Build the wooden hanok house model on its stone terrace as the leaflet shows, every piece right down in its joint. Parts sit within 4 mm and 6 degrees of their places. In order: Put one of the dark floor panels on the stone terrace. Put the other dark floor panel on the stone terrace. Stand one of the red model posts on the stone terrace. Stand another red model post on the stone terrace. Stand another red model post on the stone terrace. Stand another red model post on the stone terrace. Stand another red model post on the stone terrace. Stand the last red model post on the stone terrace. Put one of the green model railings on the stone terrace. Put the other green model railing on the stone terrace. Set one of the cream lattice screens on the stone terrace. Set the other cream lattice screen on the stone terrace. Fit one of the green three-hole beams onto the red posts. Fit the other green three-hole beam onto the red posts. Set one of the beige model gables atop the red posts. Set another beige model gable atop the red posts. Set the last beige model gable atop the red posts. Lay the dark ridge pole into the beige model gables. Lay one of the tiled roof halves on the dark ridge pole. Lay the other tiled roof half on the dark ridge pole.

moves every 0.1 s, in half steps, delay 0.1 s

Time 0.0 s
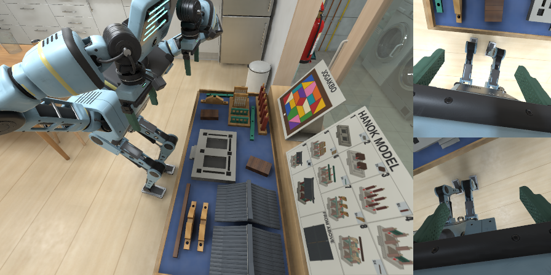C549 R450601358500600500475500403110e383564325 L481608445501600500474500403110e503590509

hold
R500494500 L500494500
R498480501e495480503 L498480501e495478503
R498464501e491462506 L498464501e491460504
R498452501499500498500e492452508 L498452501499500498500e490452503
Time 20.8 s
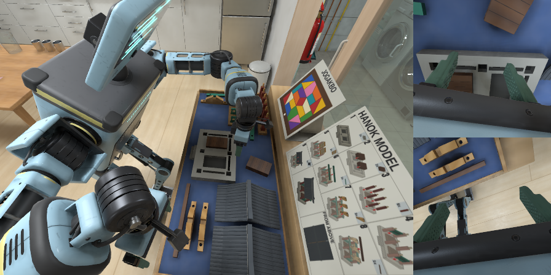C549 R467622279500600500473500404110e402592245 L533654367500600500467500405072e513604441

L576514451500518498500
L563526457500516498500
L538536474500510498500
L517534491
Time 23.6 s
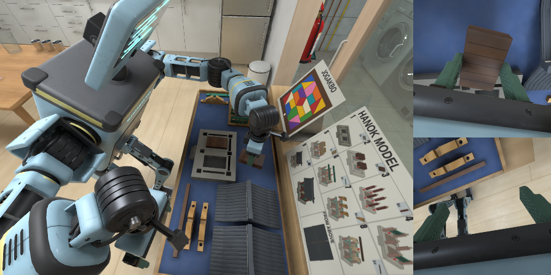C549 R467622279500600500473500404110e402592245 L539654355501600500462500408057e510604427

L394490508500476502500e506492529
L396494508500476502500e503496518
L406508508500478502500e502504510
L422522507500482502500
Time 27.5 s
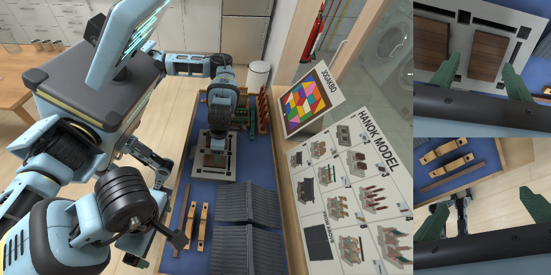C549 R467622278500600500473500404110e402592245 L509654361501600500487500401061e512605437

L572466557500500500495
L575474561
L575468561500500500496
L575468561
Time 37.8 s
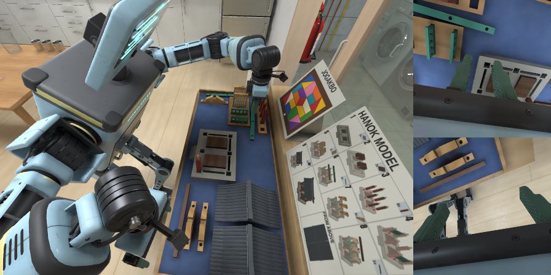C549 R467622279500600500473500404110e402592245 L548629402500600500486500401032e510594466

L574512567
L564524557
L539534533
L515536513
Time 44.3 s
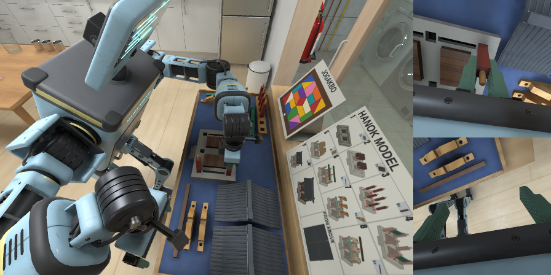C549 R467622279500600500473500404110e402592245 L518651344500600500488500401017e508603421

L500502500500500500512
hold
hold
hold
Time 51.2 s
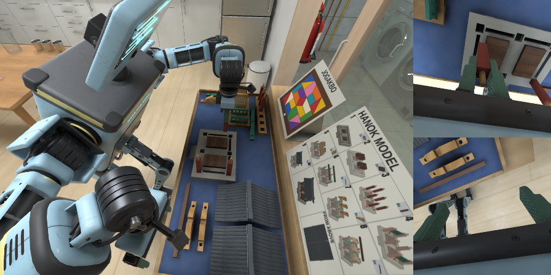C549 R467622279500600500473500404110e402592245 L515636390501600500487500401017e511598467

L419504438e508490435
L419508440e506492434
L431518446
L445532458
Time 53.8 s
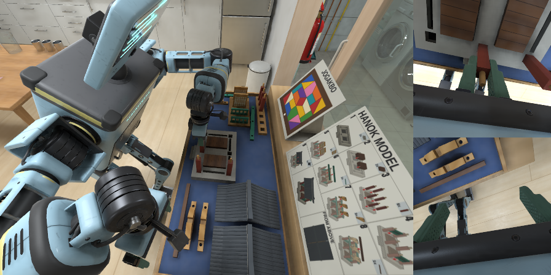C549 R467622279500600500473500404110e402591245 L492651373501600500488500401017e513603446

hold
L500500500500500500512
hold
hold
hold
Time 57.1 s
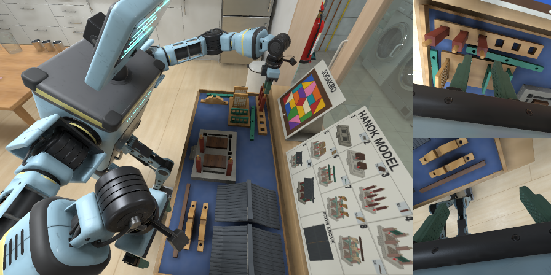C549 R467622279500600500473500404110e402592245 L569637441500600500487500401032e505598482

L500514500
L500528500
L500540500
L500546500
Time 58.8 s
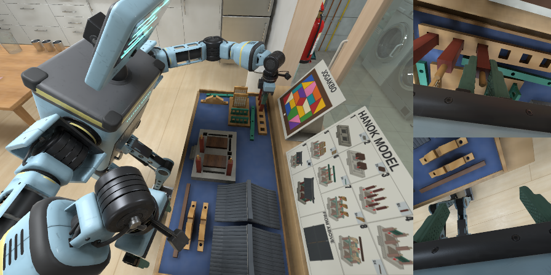C549 R467622279500600500473500404110e402592245 L569654441500600500487500401017e505606484

L500474500e496482503
L500466500
L500460500
L498442498
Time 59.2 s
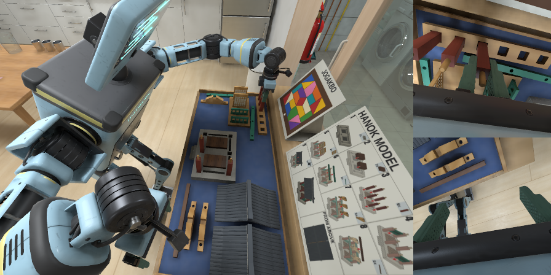C549 R467622279500600500473500404110e402592245 L569650441500600500487500401017e505603484

L491426494
L463436477
L433462460500500500500
L417484451e483492530
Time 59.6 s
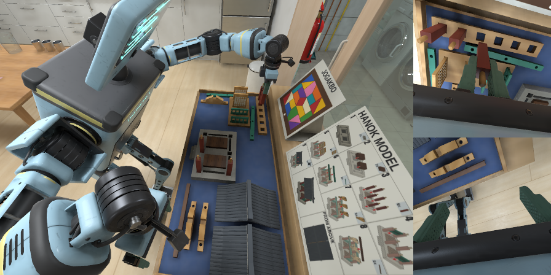C549 R467622279500600500473500404110e402592245 L566637439500600500487500401017e505598484

L412498448
L410504446
L406506447
L409506448
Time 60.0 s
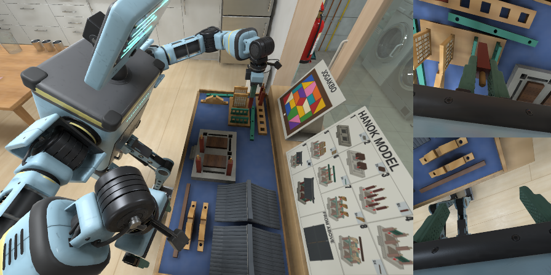C549 R467622279500600500473500404110e402591245 L547635428501600500487500401017e502597489

L408506446e502496498
L408506444
L410504446
L410504446
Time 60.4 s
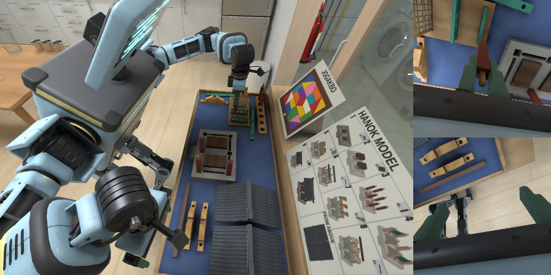C549 R467622279500600500473500404110e402592245 L528636417501600500488500401017e502597488

L410506446
L408506446
L411506448e520488453
L421518452e517494452
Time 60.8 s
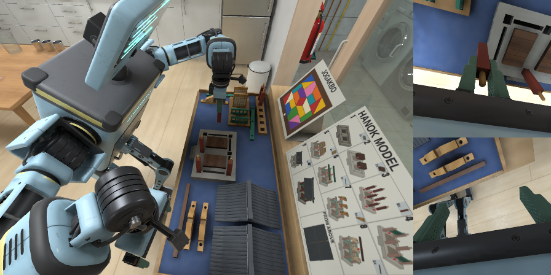C549 R467622279500600500473500404110e402592245 L508637406501600500488500401017e506596481

L438532463e515504460
L463538479e509514474
L484536493e504516489
L498522498
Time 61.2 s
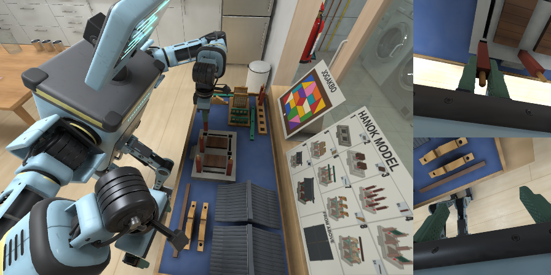C549 R467622278500600500473500404110e402592245 L495643398501600500488501401017e509597473

L500508500
hold
hold
L500502500
L500506500
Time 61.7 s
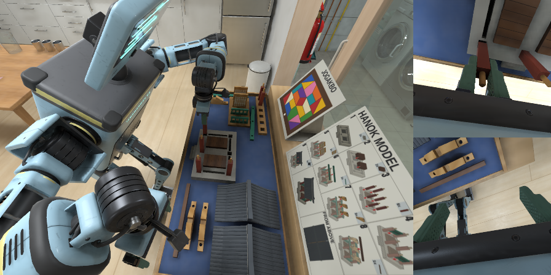C549 R467622279500600500473500404110e402591245 L495646397501600500488500401017e509598473

L500510500
L500510500500502500500
L500508500
L500506500
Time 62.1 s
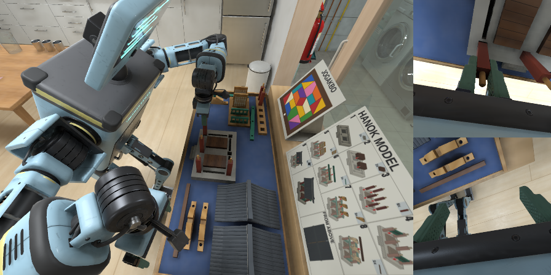C549 R467622279500600500473500404110e402591245 L495647397501600500487500401017e509599473

L500506500
L500506500
L500506500
L500508500
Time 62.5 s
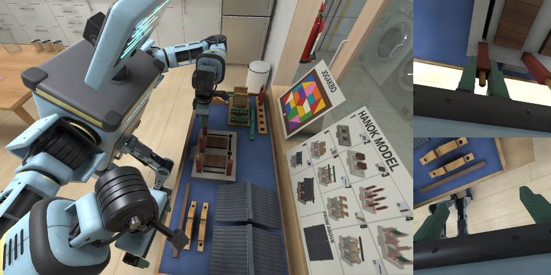C549 R467622279500600500473500404110e402591245 L495649397501600500487500401017e509600473

L500508500
L500508500
L500510500
L500510500
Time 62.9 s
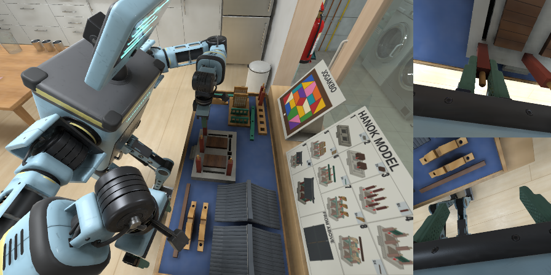C549 R467622279500600500473500404110e402591245 L495650397501600500487500401017e509601473

L500508500
hold
hold
L500500500
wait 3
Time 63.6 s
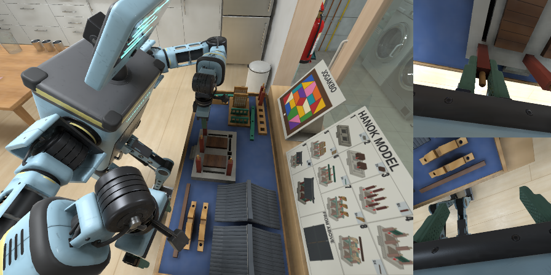C549 R467622279500600500473500404110e402591245 L495652397501600500487500401017e509602473

L500500500500500500512
hold
L500502500
hold
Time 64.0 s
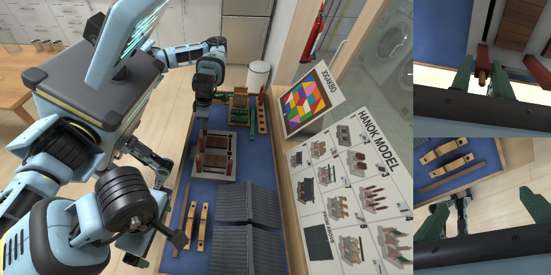C549 R467622279500600500473500404110e402591245 L495652397501600500487500401029e509602473

L500492500
L500472500
L500450500
L502426500
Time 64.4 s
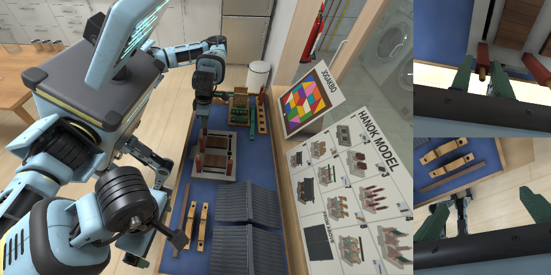C549 R467622279500600500473500404110e402591245 L495648397501600500487500401029e509600473

L511418506
L533430524
L555452542
L574474555
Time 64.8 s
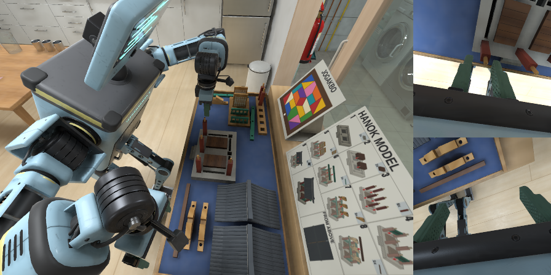C549 R467622278500600500473500404110e402591245 L499632401501600500487500401029e508593475

L581494560e478506553
L583500561e479508547
L583500561500500498503e479508541
L581500560
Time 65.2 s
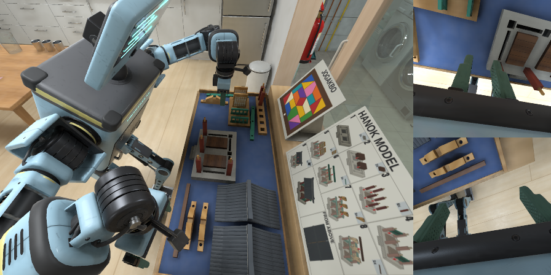C549 R467622279500600500473500404110e402591245 L516630413500600500487500401029e503594486

L581500560
L583500561502498500500
L583500561
L583498559
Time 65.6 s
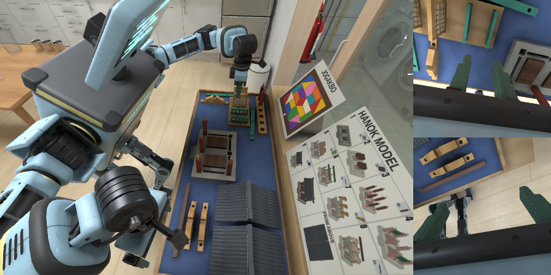C549 R467622279500600500473500404110e402592245 L534630427500600500487500401032e500596492

L583498559
L583500561e502496498
L583500559e506494491
L585498559e510494480
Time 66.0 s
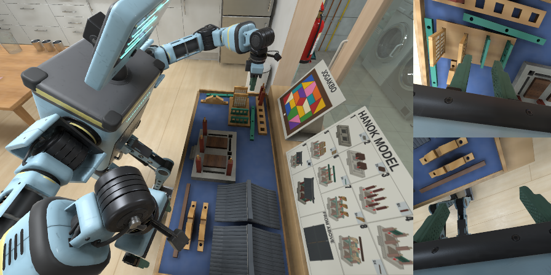C549 R467622279500600500473500404110e402591245 L552630440500600499487499401032e500597493

L580506556e514496477
L571518550e514500477
L552528535e511506482
L530534519
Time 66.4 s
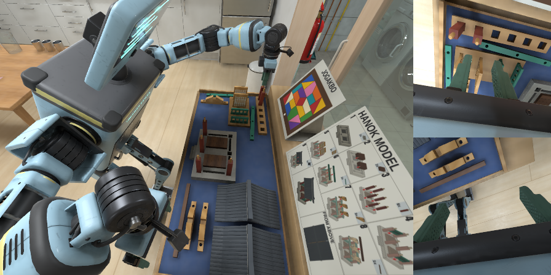C549 R467622279500600500473500404110e402591245 L568632451500600499487499401032e502596488

L511530504
L502518500
hold
hold
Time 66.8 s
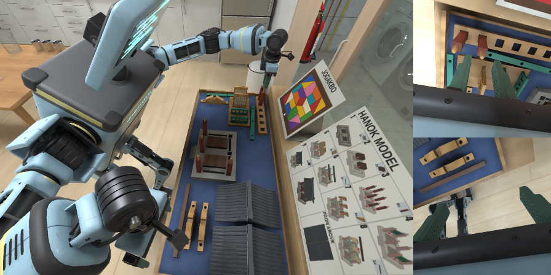C549 R467622279500600500473500404110e402592245 L570637453500600500487500401032e503598487

L500514500
L500530500
L500540502
L500544500
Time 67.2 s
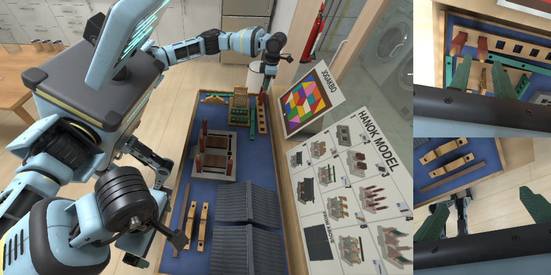C549 R467622279500600500473500404110e402592245 L570641453501600500487500401032e503600488

L500548500
L500548500
L500540500
L500532500
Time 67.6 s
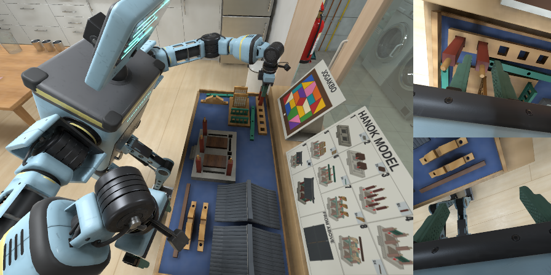C549 R467622279500600500473500404110e402592245 L570651453500600500487500401032e502604489

L500518500
L500506500
hold
L500500500498500500468
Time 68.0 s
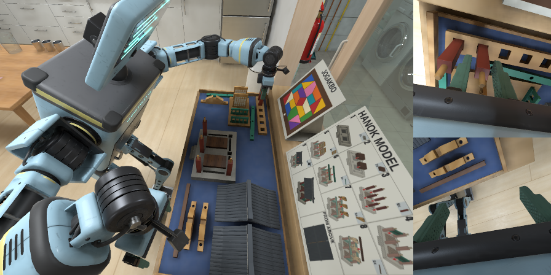C549 R467622279500600500473500404110e402592245 L571654453501600500487500401032e502606489

hold
hold
hold
L500498500
L500488500
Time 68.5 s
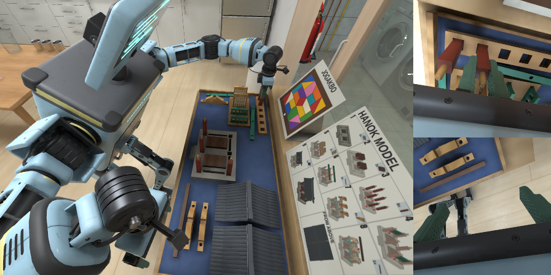C549 R467622279500600500473500404110e402592245 L571654453500600499487499401017e502606489

L500476500
L500466500e502478498
L500458500
L499440496
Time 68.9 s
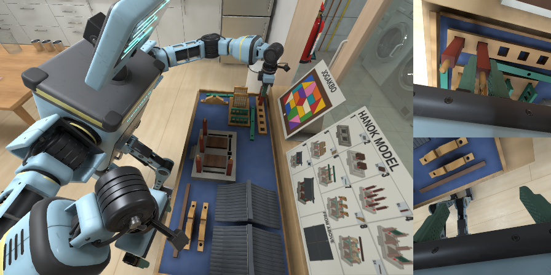C549 R467622279500600500473500404110e402592245 L571650453500600499487499401017e502604489

L494430489
L479438463
L461460434
L451484416
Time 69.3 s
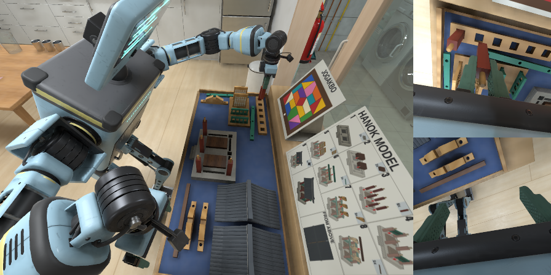C549 R467622279500600500473500404110e402592245 L568637450501600499487499401017e503599488

L448498412e509494484
L448504410e510494480
L448502410
L448504410
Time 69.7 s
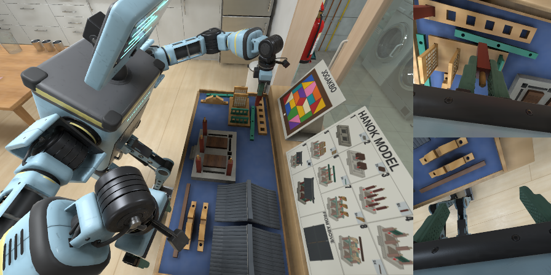C549 R467622279500600500473500404110e402592245 L558635431501600499487499401017e504598484

L448502408500500500500
L446504409
L446504409e516494454
L448504410e515492450
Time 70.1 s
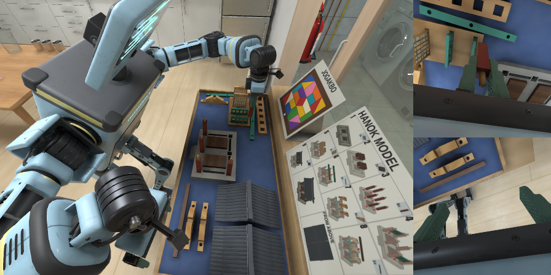C549 R467622279500600500473500404110e402592245 L546636412501600500487500401017e508598476

L448502412e515492442
L448504410
L448504408
L446506409
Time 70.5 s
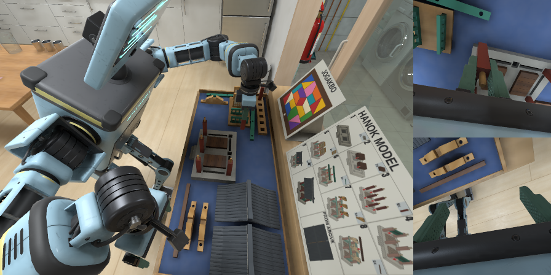C549 R467622279500600500473500404110e402591245 L535636392501600500487500401017e511597464

L451504414500500500500
L457516425
L464532438e502510447
L479538463e501514473
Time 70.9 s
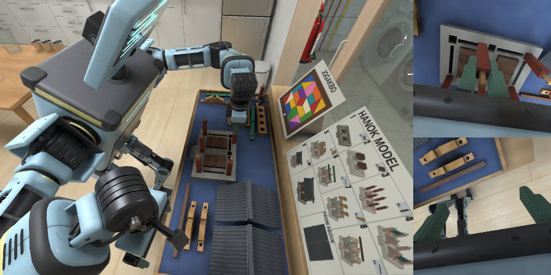C549 R467622278500600500473500404110e402591245 L524639374501600500488500401017e513598449

L491534485e500512492
L497520496
hold
L500502500
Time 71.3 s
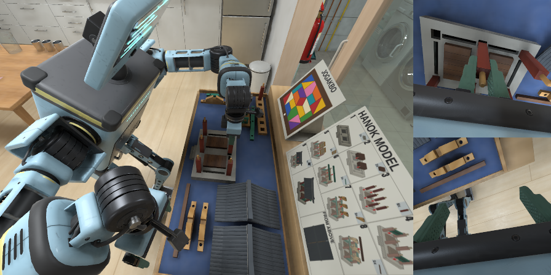C549 R467622279500600500473500404110e402591245 L521645369501600500488500401017e513600445

hold
hold
L500504502
L500508500
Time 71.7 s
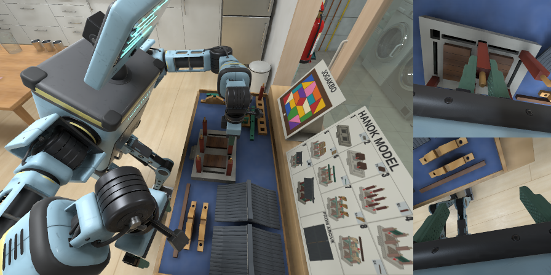C549 R467622279500600500473500404110e402591245 L521646369501600500488500401017e513600445

L498510500
L498508500
L500508500
L500506500
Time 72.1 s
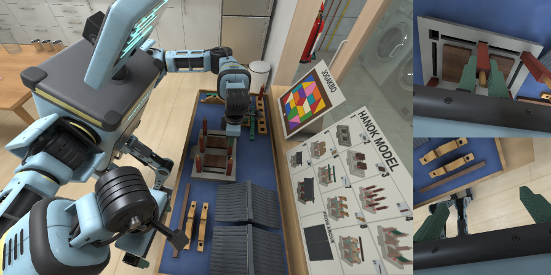C549 R467622279500600500473500404110e402591245 L521647369501600500488500401017e513601445

L500506500
L500506500
L500508500
L500508500
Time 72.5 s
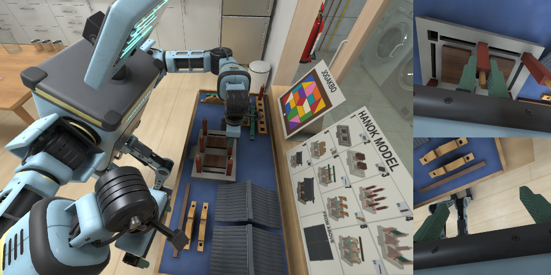C549 R467622279500600500473500404110e402591245 L521649369501600500488500401017e513602445

L500510500
L500510500
L500508500
L500508500
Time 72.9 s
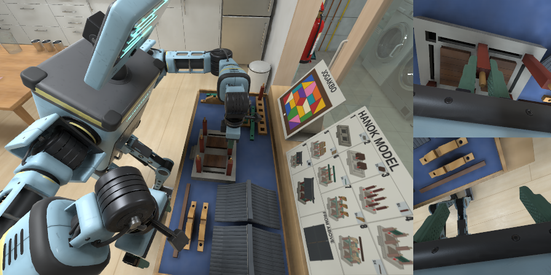C549 R467622279500600500473500404110e402591245 L521651369501600500488500401017e513603445

hold
hold
L500502500500502500512
hold
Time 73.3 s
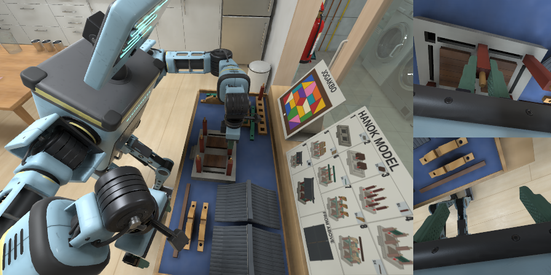C549 R467622279500600500473500404110e402591245 L521652369501600500487500401020e513604445

hold
hold
L500496500
L500478500
L500454500
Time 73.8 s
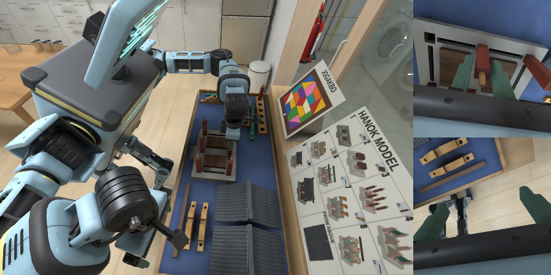C549 R467622279500600500473500404110e402591245 L521652369501600500487500401029e513604445

L500430500
L503416506
L518422529e496458523
L531444557500498500500e497468547
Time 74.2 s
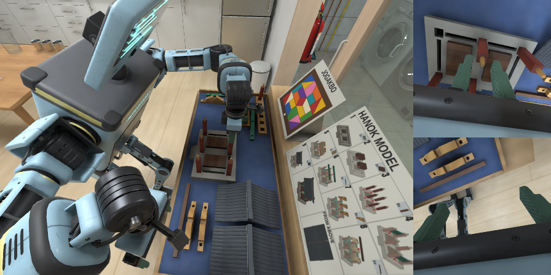C549 R467622279500600500473500404110e402591245 L521638369501600500487500401029e512597445

L542470581e497486568
L548488591
L548500592
L548502593
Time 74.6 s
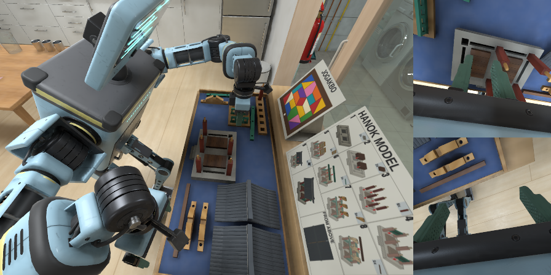C549 R467622279500600500473500404110e402592245 L530630385501600499487499401029e512593458

L548500592
L551500594500500500503e485502560
L548500592e484500554
L548500592e482502552
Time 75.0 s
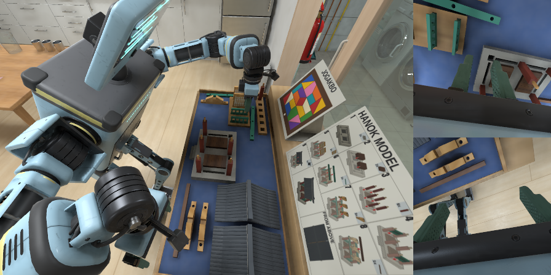C549 R467622279500600500473500404110e402591245 L540630405501600499487499401030e509595473

L548500592502498500500e482502546
L548500592e483500540
L548500592
L548498591500500500500
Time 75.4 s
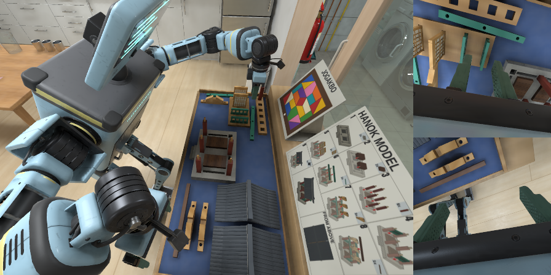C549 R467622279500600500473500404110e402592245 L551630425500600500488500401032e504596483

L548500591
L550500592
L550500592
L548502591e496494509
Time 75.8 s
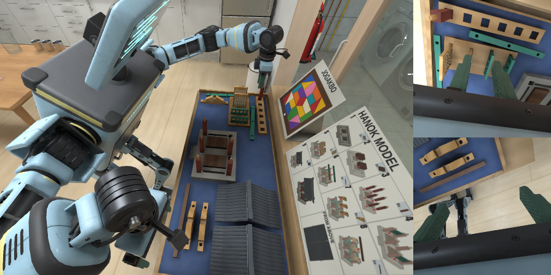C549 R467622279500600500473500404110e402592245 L561630445500600499488499401032e502597489

L542514581e497496507
L536524568
L522534541
L511534516
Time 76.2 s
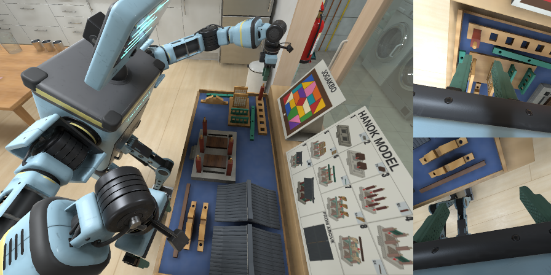C549 R467622279500600500473500404110e402592245 L571633462500600499488499401032e501597490

L502522502
L500506500
hold
hold
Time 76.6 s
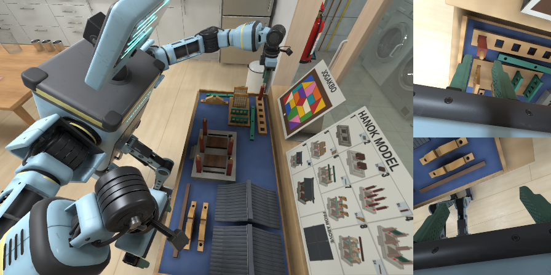C549 R467622279500600500473500404110e402592245 L572637464500600499488499401032e501599491

L500514500
L500530500
L500540502
L500542502
